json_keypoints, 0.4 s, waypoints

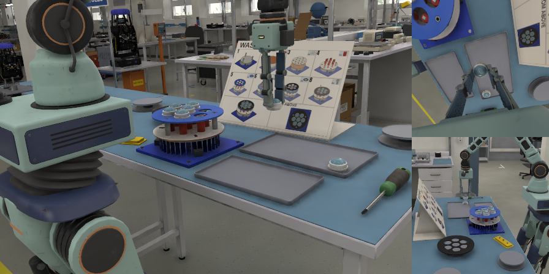R 502 -148 155, 0 -1 -100, 100 0 0, 37. Base. Camera -334 -738 371, 67 68 -30, 70 -71 -6
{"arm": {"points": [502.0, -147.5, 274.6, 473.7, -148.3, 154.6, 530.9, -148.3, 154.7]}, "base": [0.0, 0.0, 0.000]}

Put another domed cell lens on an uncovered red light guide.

{"arm": {"points": [458.6, -11.6, 274.3, 433.9, -18.2, 154.4, 481.9, -5.9, 154.1]}}
